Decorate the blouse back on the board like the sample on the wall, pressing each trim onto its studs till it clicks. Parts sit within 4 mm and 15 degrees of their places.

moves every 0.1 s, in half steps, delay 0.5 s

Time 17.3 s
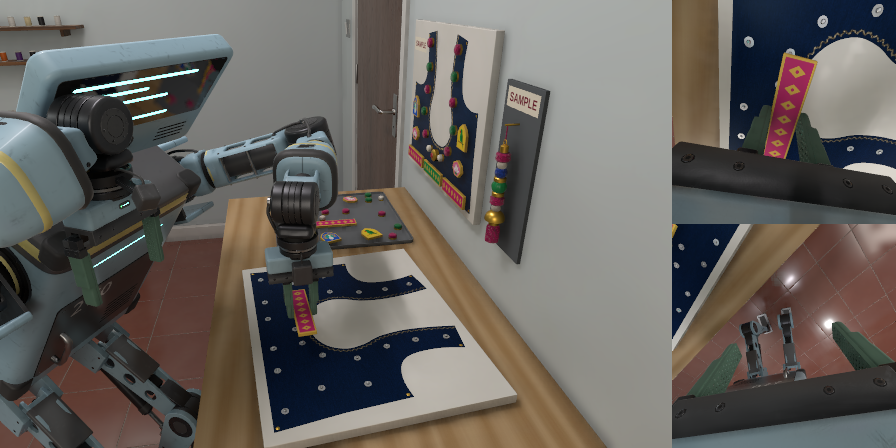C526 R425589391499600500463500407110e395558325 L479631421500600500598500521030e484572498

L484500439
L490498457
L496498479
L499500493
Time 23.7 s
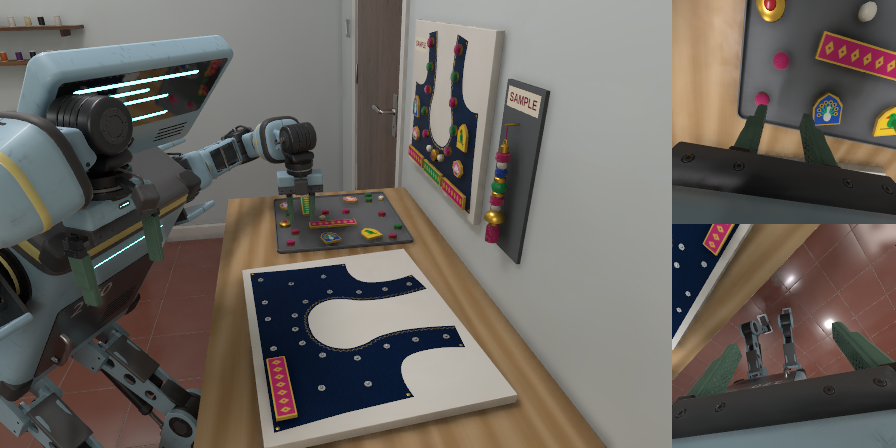C526 R425589391499600500463500407110e395558325 L475632531500600499599500514040e429598588

L501518602
L501518591501502498500
L502516574502502501500
L501508555502502501500
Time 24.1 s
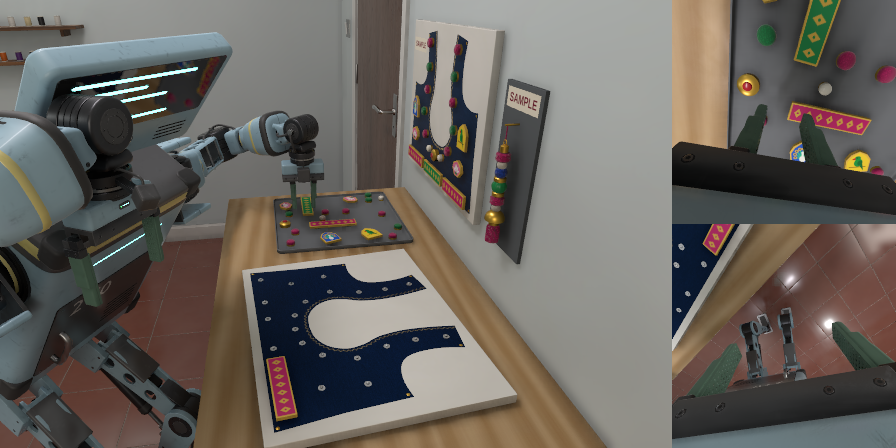C526 R425589391499600500463500407110e395558325 L476633559499600499599501513040e408596591

L500504532e496508500
Le500510500
L502500501
hold
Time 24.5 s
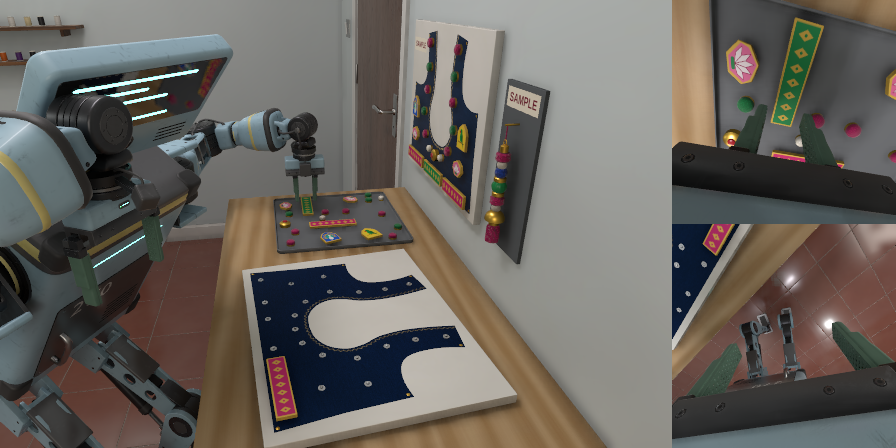C526 R425588391499600500463500407110e395558325 L476637577500600499599500512040e401594591

hold
L499516502
L499532502
L500534500
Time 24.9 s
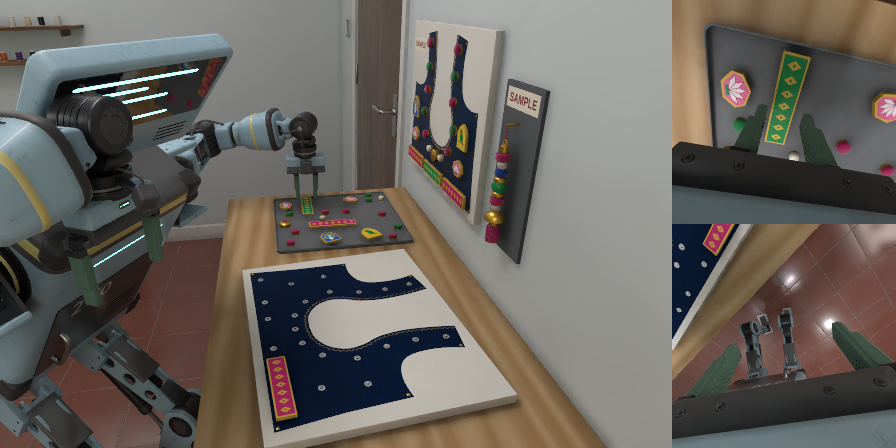C526 R425589391499600500463500407110e395558325 L476638583500600500599500511040e400594591

L500530500
L498520499
L500510500
L500504500
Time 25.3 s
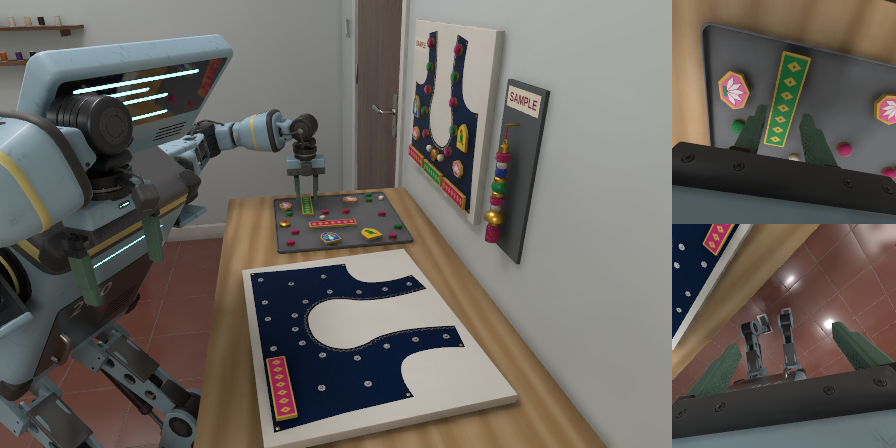C526 R425588391499600500463500407110e395558325 L476640584500600500599500511040e400594591

hold
L500500500500500500460
hold
hold
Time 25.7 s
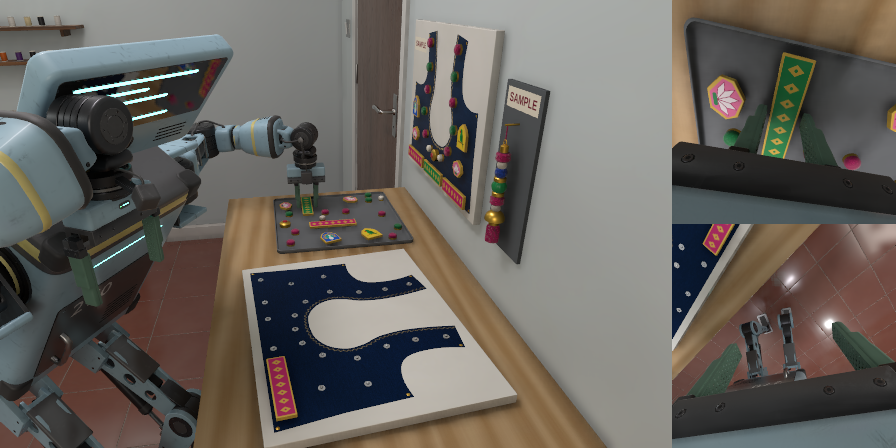C526 R425588391499600500463500407110e395558325 L476645583500600500599500511040e399594591

hold
L500498500
L500484500
L499468497
